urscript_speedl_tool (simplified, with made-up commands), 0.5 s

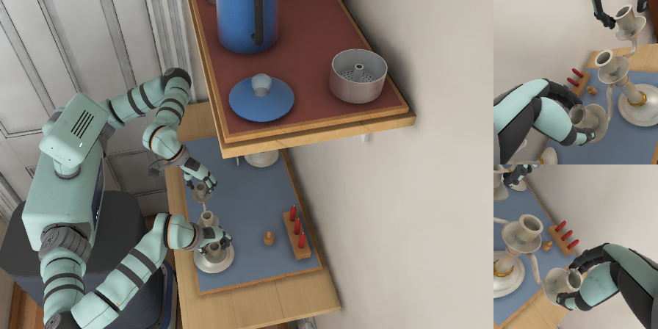R -113 1034 557, 0 100 -1, 90 1 43, 38, tips 13 14 104, 20 65 106, 5 65 106. L -161 1035 752, -1 100 1, -97 -1 24, 37, tips 13 -14 104, 20 -64 105, 5 -64 105. Base. Camera 1273, -2 78 63, 100 3 0

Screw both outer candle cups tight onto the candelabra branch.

right: speedl(in_tool([-0.004, 0.002, -0.002, -0.01, -0.01, -1.40]), a=5)
right: rq_move(178)
right: set_thumb([0.001, 0.016, 0.000])
right: set_index([0.000, -0.016, -0.001])
right: set_middle([0.000, -0.007, -0.002])
left: speedl(in_tool([0.001, -0.003, -0.001, 0.01, 0.01, -1.41]), a=5)
left: rq_move(180)
left: set_thumb([0.000, -0.014, 0.000])
left: set_index([0.001, 0.014, 0.000])
left: set_middle([0.000, 0.017, 0.000])
set_base([0.000, 0.000, 0.000])
